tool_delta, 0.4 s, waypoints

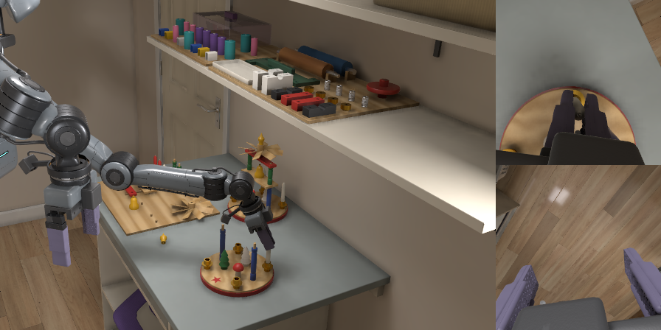R -277 540 853, 0 100 0, -23 0 -97, 94. L 100 923 1486, 43 90 -5, -12 0 -99, 13. Base. Camera 1043, 2 41 91, 100 -4 0

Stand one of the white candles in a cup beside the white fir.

L495500511500500500496 B500500500
